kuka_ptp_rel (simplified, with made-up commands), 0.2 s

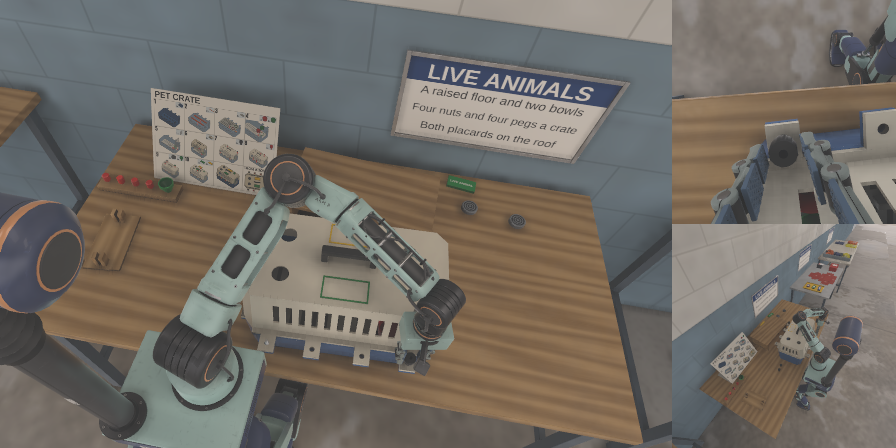R joints 18 58 -82 110 61 73 48, 163 -431 190, 1 0 -100, -19 98 0, 36. Torso joints 314. Base. Camera -223 -269 1192, 58 6 -81, 17 -98 5

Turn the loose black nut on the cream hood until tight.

PTP_REL {A1 0.49, A2 -3.22, A3 3.02, A4 0.36, A5 -2.53, A6 -3.68, A7 -20.97}
SET_torso({t1 2.3})
